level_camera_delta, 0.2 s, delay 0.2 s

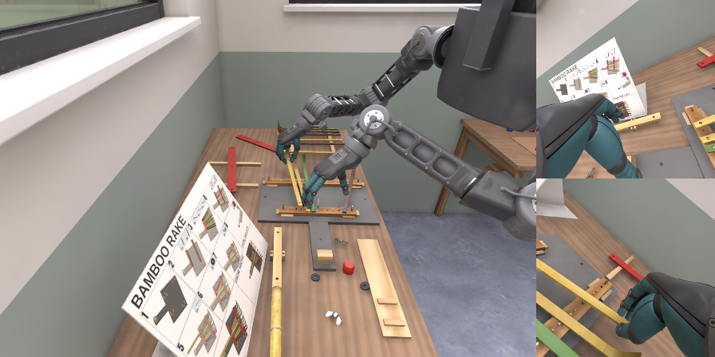R 73 587 1059, -1 100 3, -99 0 -13, 8, tips 15 34 124, 24 58 125, 6 57 125, -11 43 56. L 151 489 689, 0 100 0, 95 0 31, 96, tips 15 12 123, 21 -106 124, 4 -106 125, -13 -107 122. Base. Camera 650, 0 54 84, 100 0 0

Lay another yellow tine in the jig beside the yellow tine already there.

R498511500498496499492t501515495i498492497m500492497r500500500 L500500500 B500500500
